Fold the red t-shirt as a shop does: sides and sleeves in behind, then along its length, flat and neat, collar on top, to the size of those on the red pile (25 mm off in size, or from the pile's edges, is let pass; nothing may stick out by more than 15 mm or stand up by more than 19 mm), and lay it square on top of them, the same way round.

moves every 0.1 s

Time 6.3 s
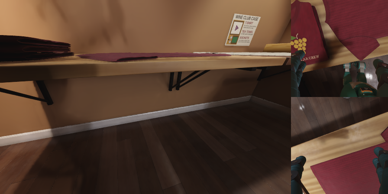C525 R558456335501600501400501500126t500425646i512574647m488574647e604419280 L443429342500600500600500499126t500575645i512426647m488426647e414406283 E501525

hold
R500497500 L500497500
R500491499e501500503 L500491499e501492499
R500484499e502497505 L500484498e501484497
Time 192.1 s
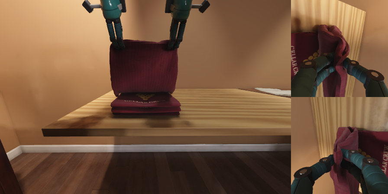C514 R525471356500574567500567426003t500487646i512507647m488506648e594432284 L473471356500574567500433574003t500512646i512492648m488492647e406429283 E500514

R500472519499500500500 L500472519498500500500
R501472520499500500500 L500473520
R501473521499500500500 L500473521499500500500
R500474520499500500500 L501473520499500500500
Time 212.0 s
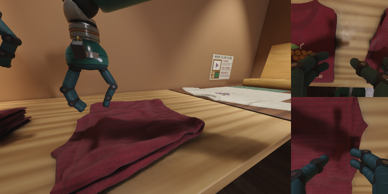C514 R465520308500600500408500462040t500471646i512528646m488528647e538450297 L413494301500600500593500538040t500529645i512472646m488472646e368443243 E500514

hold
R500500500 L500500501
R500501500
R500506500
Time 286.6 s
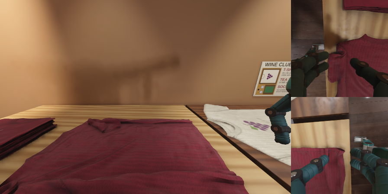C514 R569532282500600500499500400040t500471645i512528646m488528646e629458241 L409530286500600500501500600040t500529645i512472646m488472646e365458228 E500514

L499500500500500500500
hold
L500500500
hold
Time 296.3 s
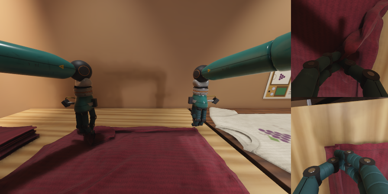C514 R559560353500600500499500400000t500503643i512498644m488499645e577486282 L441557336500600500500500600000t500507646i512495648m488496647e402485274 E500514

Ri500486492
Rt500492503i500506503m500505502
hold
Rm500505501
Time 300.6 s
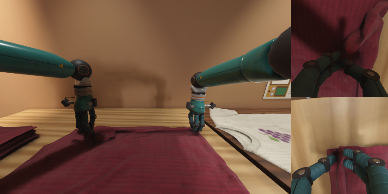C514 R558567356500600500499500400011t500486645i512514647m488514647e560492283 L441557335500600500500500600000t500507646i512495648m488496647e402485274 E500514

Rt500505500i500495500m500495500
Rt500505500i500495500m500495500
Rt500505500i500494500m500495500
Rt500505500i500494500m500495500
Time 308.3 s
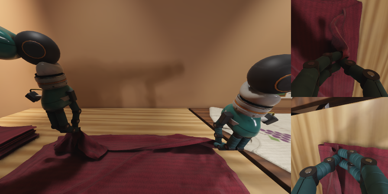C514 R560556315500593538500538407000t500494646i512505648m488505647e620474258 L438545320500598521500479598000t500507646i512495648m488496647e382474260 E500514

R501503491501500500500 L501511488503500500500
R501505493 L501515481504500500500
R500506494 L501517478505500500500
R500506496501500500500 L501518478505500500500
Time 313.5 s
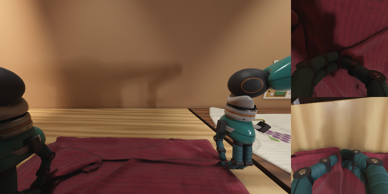C514 R560565308500600502500502400014t500484645i512515646m488515646e614477264 L434565289500600503500497600014t500516645i512486646m488485646e375479251 E500514

R499500498495500500500t500490500i500510500m500510500 L500500497495500500500t500510501i500490501m500491501
R499500497495500500500t500498500i500503500m500503500 L500500498495500500500t500503500m500497500
R500500497496500500500 L500500498495500500500t500499500m500501500
R500500497496500500500 L500499497496500500500i500501500
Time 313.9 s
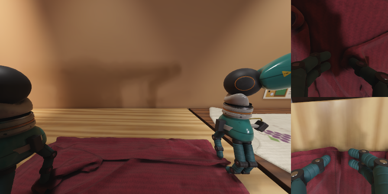C514 R560565307500600496500496400033t500474645i512524647m488524646e613477265 L434565288500600495500505600034t500526645i512475647m488475647e376480253 E500514

R500500498495500501500 L500499497496500500500
R500500497496500500500 L500500497496501500500
R500501494497500500500 L500500495497501500500
R500500492 L500500492
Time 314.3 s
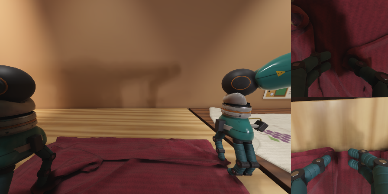C514 R560565305500599490500490401032t500475645i512524647m488524646e612478265 L434565286500599490501510599033t500526645i512476647m488476647e377480253 E500514

R500500490 L499500490
R500500489 L500500489
R500500490 L500500490
R500499491 L499499491
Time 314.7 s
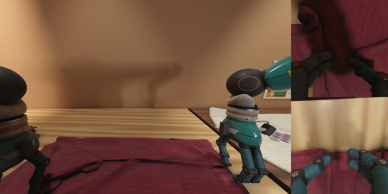C514 R560565301500599489500489401032t500475645i512524647m488524646e614477264 L434565281500599490501510599033t500526645i512476647m488476647e375479251 E500514

R500493493501500500500 L498492492501499500500
R500486494503500500500 L498484493503500500500
R500478492504500500500 L496476496504500500500
R500474488504500500500 L493471500504500500500
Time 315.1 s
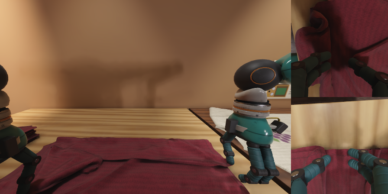C514 R560559297500600493500493400032t500475645i512524647m488524646e617474261 L433558279500600493500507600033t500526645i512476647m488476647e372475247 E500514

R500472484503500500500 L486469506503500500500
R500472480502500500500 L480471511502500500500
R501476477502500500500 L475475517502500500500
R501479477502500500500 L473479521502500500500
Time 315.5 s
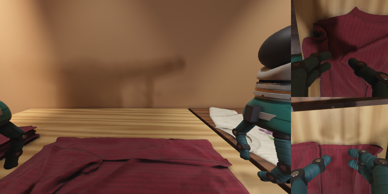C514 R560548289500600498500498400032t500475645i512524647m488524646e622467254 L425546283500600498500502600032t500526645i512476647m488476647e369467240 E500514

R501484478e508486487 L474485521
R501488480501500500500 L477489521501500500500e499492496
R501491484 L480493519
R501493489 L485495515
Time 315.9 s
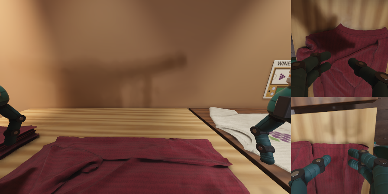C514 R561542280500600500500500400032t500475645i512524647m488524646e626461248 L415540292500600499500501600032t500526645i512476647m488476647e368463238 E500514

R501497494 L492498508501500501500
hold
hold
hold
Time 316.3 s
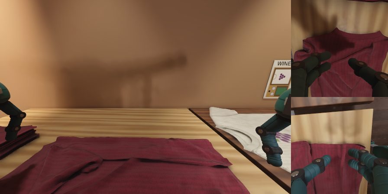C514 R561541279500600500500500400032t500475645i512524647m488524646e626461247 L413539294500600500500500600032t500526645i512476647m488476647e368463238 E500514

hold
L509502501500498500500t500496500i500504500m500504500
L520504503500496500500i500505500m500505500
R500500500 L528505504500495500500t500496500
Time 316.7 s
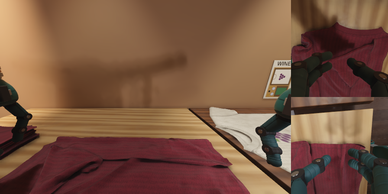C514 R561541279500600500500500400032t500475645i512524647m488524646e626461248 L418541295500600500497500600026t500522645i512479647m488479647e369465241 E500514

L534507505500494500500i500503499m500502499
L539510505500492499500t500492498i500506498m500506498
L542512506500491499500t500499500i500502500m500502500
L542513506500490500500t500496498i500504499m500504499e523512531
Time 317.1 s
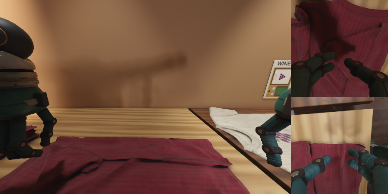C514 R561541279500600500500500400032t500475645i512524647m488524646e626461248 L435545298500600500485500599018t500518644i512483646m488483646e376470252 E500514

L541515507500488500500t500503501i500497501m500498501
L538515506500488500500
L533515505500489500500m500497501
L527513505500491500500
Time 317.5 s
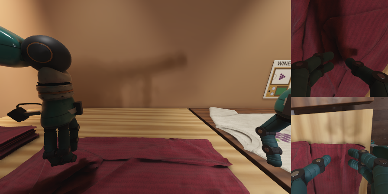C514 R561541279500600500500500400032t500475645i512524647m488524646e626461247 L451552300499600500468500595022t500520645i512481646m488482646e387476264 E500514

L521511504500493499500
L512507502500496499500
hold
hold
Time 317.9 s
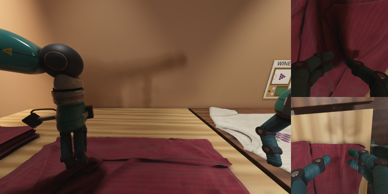C514 R561541279500600500500500400032t500475645i512524647m488524646e626461247 L455554301500600500463500593022t500520645i512481646m488481646e391479268 E500514

hold
hold
L503500499499498500500
L507500498498497499500
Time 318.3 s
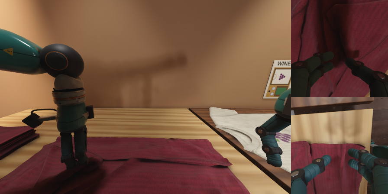C514 R561541279500600500500500400032t500475645i512524647m488524646e626461247 L456554301500600499461501592022t500520645i512481646m488481646e391480268 E500514

L510502498496495498500
L511504498494493497500
L511507498493492496500
L509510499492491495500
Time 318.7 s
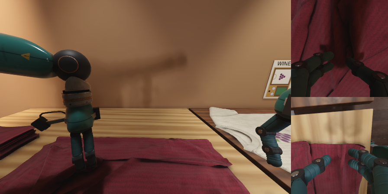C514 R561541279500600500500500400032t500475645i512524647m488524646e626461247 L461556300506599490452512587022t500520645i512481646m488481646e394482270 E500514

L506514501492490496500
L503516502493491496500
L500515502
L499513502499499499500
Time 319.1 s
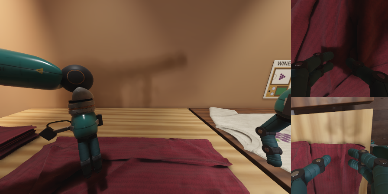C514 R561541279500600500500500400032t500475645i512524647m488524646e626461247 L462563301512598483445521581022t500520645i512481646m488481646e395487270 E500514

L499511502
L499509501
L501505498
L504501495
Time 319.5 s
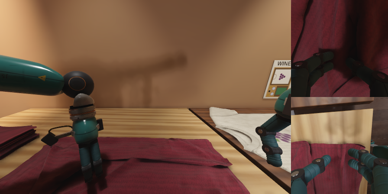C514 R561541279500600500500500400032t500475645i512524647m488524646e626461247 L462566300512598483445521581022t500520645i512481646m488481646e396490270 E500514

L505500493
L505500492
L506500492
L506500493
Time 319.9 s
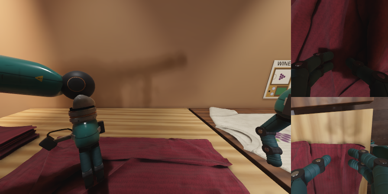C514 R561541279500600500500500400032t500475645i512524647m488524646e626461247 L465566297512598483445521581022t500520645i512481646m488481646e396490270 E500514

L505500493
L505500493
L505500493
L506499492
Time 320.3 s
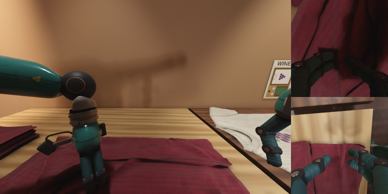C514 R561541279500600500500500400032t500475645i512524647m488524646e626461247 L467566294512598483445521581022t500520645i512481646m488481646e396490270 E500514

L505492493501501501500
L503484494502503501500e501487502
L501479493503507501500
L498477491503509502500
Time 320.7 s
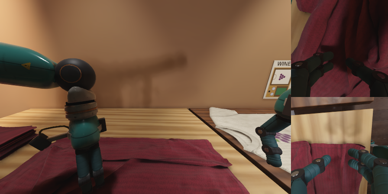C514 R561541279500600500500500400032t500475645i512524647m488524646e626461247 L468559291509599486450517585022t500520645i512481646m488481646e396486271 E500514

L493476491504511502500
L489475491504513502500
L483477491504513502500
L479480492504513501500
